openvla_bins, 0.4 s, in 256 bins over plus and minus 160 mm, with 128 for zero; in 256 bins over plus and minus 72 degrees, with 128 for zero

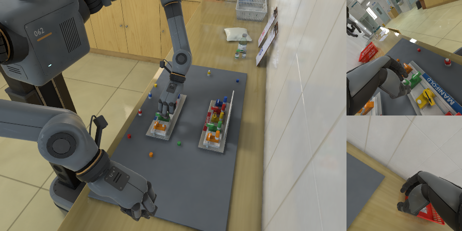R -83 194 527, 1 72 69, 93 25 -28, 28, tips 17 24 123, 25 68 125, 6 69 124, -13 40 67. L -25 -16 995, 0 72 69, 44 -62 65, 22, tips 17 -28 123, 25 -66 125, 6 -67 125, -13 -41 67. Base. Camera 755, 0 -72 -69

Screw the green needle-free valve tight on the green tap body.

128 128 128 128 128 128 74 128 128 128 128 128 128 128 128 128 128 128 128 127 129 126 127 67 71 60 128 128 128 128 128 128 128 128 128 128 128 128 128 128 128
